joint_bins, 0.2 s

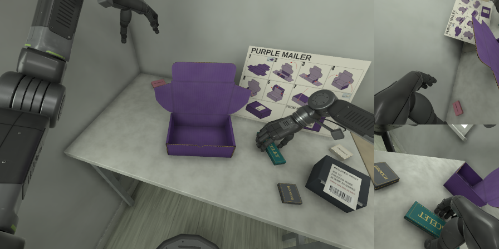R joints 75 54 -82 72 120 -78 -92, 482 -305 15, 0 0 -100, -21 98 0, 60, tips 15 10 125, 21 84 125, 4 85 125, -12 85 122, -27 86 109. L joints 91 20 -33 57 60 -87 -37, 680 189 347, 31 10 -95, -57 82 -10, 96, tips 15 11 123, 21 -105 125, 4 -105 125, -13 -105 122, -28 -102 104. Torso joints 257. Base. Head 3 44. Camera 110 3 545, 67 4 -75, 5 -100 0

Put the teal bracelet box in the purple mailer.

128 128 128 128 128 128 128 136 128 131 128 128 124 128 128 124 128 128 124 128 128 125 128 128 128 128 128 128 128 128 255 128 128 128 128 128 128 128 128 128 128 128 128 128 128 128 128 128 128 128 128 128
